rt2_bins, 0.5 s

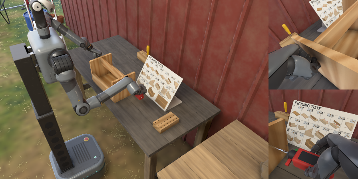R 542 -228 963, -3 45 -89, 99 12 3, 35, tips 17 19 124, 26 70 124, 6 71 123, -15 71 120. L 470 351 936, -9 -23 -97, -94 33 1, 0, tips 37 -64 102, 25 -44 64, 6 -41 65, -13 -38 59. Base. Camera -81 -1274 2048, 37 66 -66, 86 -51 -1

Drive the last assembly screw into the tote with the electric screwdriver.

0 129 130 128 128 128 129 202 128 128 128 128 128 128 128 128 128 128 127 127 128 128 128 128 128 128 253 128 128 128 128 128 128 128 128 128 128 128 128 128 128 128
